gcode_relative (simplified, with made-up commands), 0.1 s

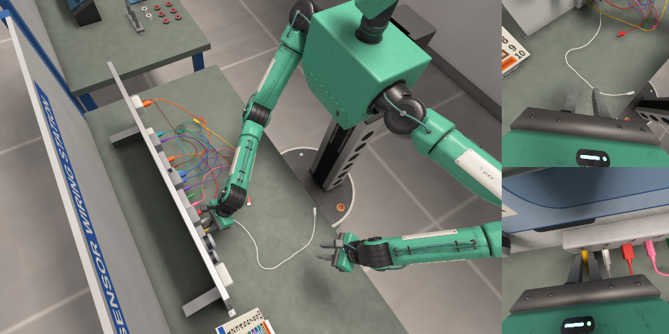R 683 123 57, 56 1 -83, 2 -100 0, 12. L 394 418 184, 36 -45 -81, -78 -63 0, 27. Base. Camera 754 497 1216, -26 -40 -88, -87 49 3

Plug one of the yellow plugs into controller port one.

T1 G91 G1 X1.1 Y0.2 Z0.0 A0.0 B0.0 C0.0 S0.0
